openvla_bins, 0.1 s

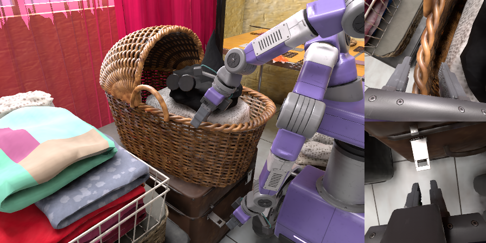R 184 368 1031, -32 65 69, 68 -35 65, 20. L 55 -6 895, -48 71 51, 44 -31 84, 52. Camera 1081, -1 -88 -47

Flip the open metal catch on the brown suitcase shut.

128 131 131 128 128 128 25 126 131 130 128 128 128 134
